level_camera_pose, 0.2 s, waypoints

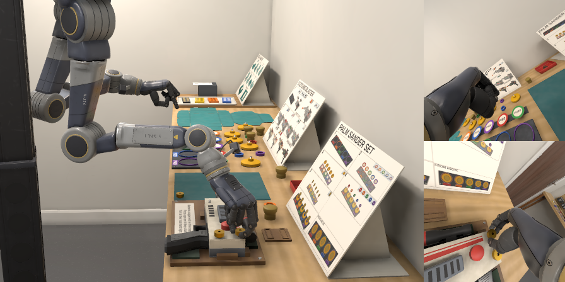R 72 550 1172, -1 100 0, 77 1 -64, 15, tips 14 32 124, 23 63 125, 6 61 124, -10 42 57, -22 41 52. L -122 394 1848, 64 76 3, -76 65 -3, 0, tips 21 -44 80, 17 -48 125, 6 -44 74, -10 -40 66, -22 -39 59. Base. Camera 614, 0 27 96, 100 -1 0
R518638543499600500577501436015t500500500i500500500m500500500r500500500l500500500 L469599712564576503424565497000t500500500i500500500m500500500r500500500l500500500 B500500500

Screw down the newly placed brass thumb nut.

R518637544500600501511501401001t504507498i499495499m500497498r500501500 L470599712564576503424565497000t500500501m500500501
